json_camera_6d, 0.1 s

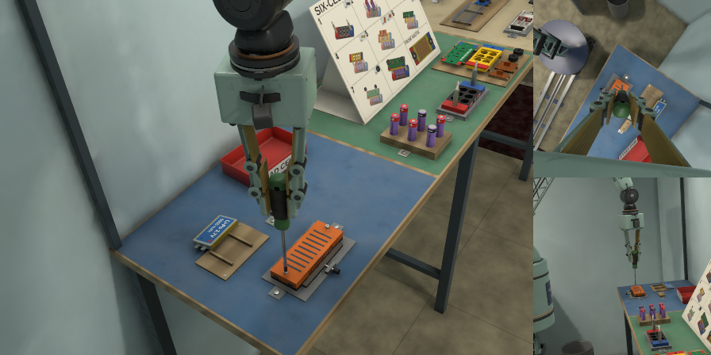R 19 33 868, 9 77 63, -97 -8 23, 30. Base. Camera 771, -8 -77 -63
{"arm": {"position": [0.019, 0.033, 0.868], "rotation": [-0.228, 0.634, -0.739, -0.970, -0.079, 0.232], "gripper": 0.030}, "base": [0.000, 0.000, 0.000]}

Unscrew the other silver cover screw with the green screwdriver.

{"arm": {"position": [0.019, 0.035, 0.869], "rotation": [0.127, 0.624, -0.771, -0.989, 0.142, -0.048], "gripper": 0.000}, "base": [0.000, 0.000, 0.000]}
